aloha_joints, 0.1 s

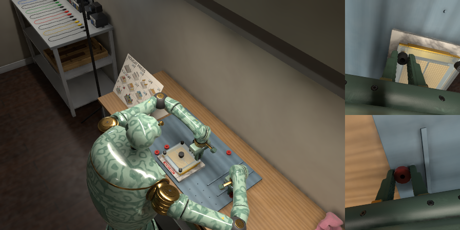R joints 75 56 -74 105 111 -108 -98, 474 -293 884, 0 0 -100, 0 100 0, 28. L joints 104 6 -99 90 126 -99 24, 448 -36 958, 0 0 -100, -100 0 0, 19. Torso joints 299. Base. Camera -317 -775 2354, 43 55 -71, 80 -59 2
[1.820, 0.097, -1.721, 1.569, 2.196, -1.724, 0.417, 0.17, 1.301, 0.981, -1.295, 1.837, 1.930, -1.887, -1.711, 0.26, 0.299, 0.000, 0.000, 0.000]

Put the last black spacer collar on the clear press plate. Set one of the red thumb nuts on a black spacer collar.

[1.795, 0.098, -1.729, 1.569, 2.160, -1.706, 0.411, 0.13, 1.298, 0.979, -1.296, 1.835, 1.926, -1.884, -1.712, 0.16, 0.299, 0.000, 0.000, 0.000]
